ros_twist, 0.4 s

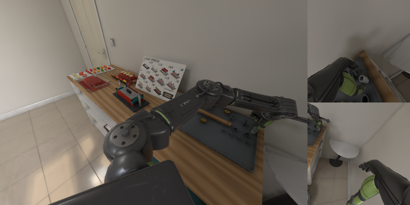R 281 -287 365, 0 0 -100, 100 0 0, 96, tips 15 -12 123, 21 106 124, 4 106 125, -13 107 122, -28 104 102. L 700 240 52, 0 1 -100, -87 -49 -1, 31, tips 15 -24 124, 24 -70 125, 6 -69 125, -10 -41 66, -21 -39 59. Base. Head 71 37. Camera 51 81 497, 26 75 -60, 94 -33 0

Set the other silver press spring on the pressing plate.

right_twist: {linear: {x: 0.000, y: 0.000, z: 0.000}, angular: {x: 0.00, y: 0.00, z: 0.00}}
right_gripper: {position: 0.096}
right_thumb: {thumb_x: 0.000, thumb_y: 0.000, thumb_z: 0.000}
right_index: {index_x: 0.000, index_y: 0.000, index_z: 0.000}
right_middle: {middle_x: 0.000, middle_y: 0.000, middle_z: 0.000}
right_ring: {ring_x: 0.000, ring_y: 0.000, ring_z: 0.000}
right_little: {little_x: 0.000, little_y: 0.000, little_z: 0.000}
left_twist: {linear: {x: 0.000, y: -0.002, z: -0.035}, angular: {x: 0.00, y: 0.00, z: 0.00}}
left_gripper: {position: 0.017}
left_thumb: {thumb_x: 0.000, thumb_y: -0.010, thumb_z: 0.000}
left_index: {index_x: 0.000, index_y: 0.014, index_z: 0.000}
left_middle: {middle_x: 0.000, middle_y: 0.014, middle_z: 0.001}
left_ring: {ring_x: 0.000, ring_y: 0.000, ring_z: 0.000}
left_little: {little_x: 0.000, little_y: 0.000, little_z: 0.000}
cmd_vel: {linear: {x: 0.000, y: 0.000}, angular: {z: 0.000}}
head: {pan: 0.00, tilt: 0.00}
